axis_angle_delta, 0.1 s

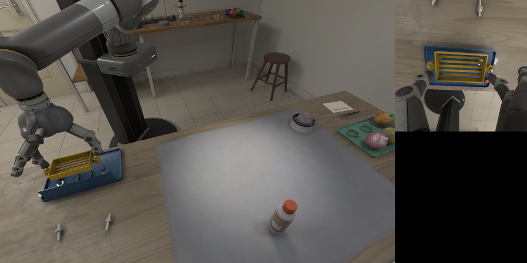R 271 -593 853, 3 -8 -100, -77 -64 2, 128, tips 0 -77 176, 30 123 158, 0 74 178, -30 122 160. Base. Camera 770 -785 1273, -27 68 -68, 94 35 -3

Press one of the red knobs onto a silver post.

gripper: 12.7; thumb: 0.0 0.0 0.0; index: 0.0 0.2 -0.1; middle: 0.0 0.0 0.0; ring: 0.0 0.3 -0.3
base: 0.0 0.0 0.0
